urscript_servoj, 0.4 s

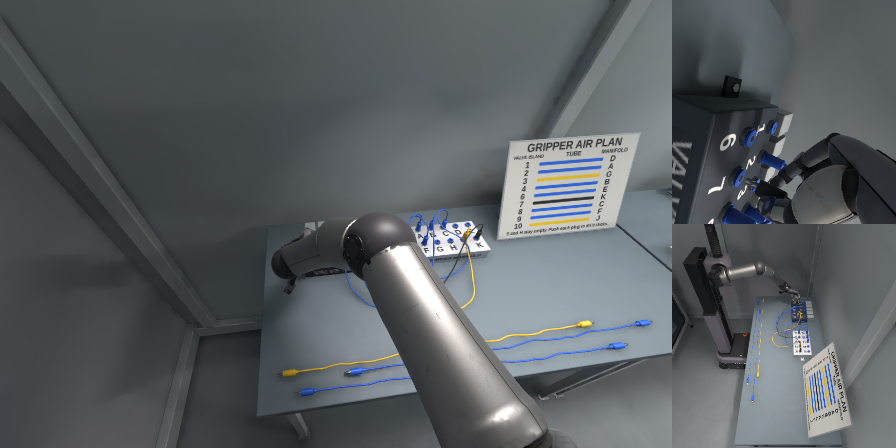R joints 103 -12 27 71 61 58 -112, 625 -29 85, 29 -74 -61, 93 38 -1, 4, tips 14 27 104, 13 50 106, 6 37 55, -8 36 49. Torso joints 825. Base. Camera 132 -9 679, 69 -7 -72, -11 -99 0
servoj([1.8025, -0.2161, 0.4643, 1.2364, 1.0629, 1.0059, -1.9605])
rq_move(244)
set_thumb([0.014, 0.027, 0.104])
set_index([0.013, 0.050, 0.106])
set_middle([0.006, 0.037, 0.055])
set_ring([-0.008, 0.036, 0.049])
set_torso([0.825])
set_base([0.000, 0.000, 0.0000])

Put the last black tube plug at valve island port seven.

servoj([1.7550, -0.1934, 0.4979, 1.2133, 1.0110, 1.0358, -1.9691])
rq_move(255)
set_thumb([0.014, 0.032, 0.103])
set_index([0.014, 0.045, 0.104])
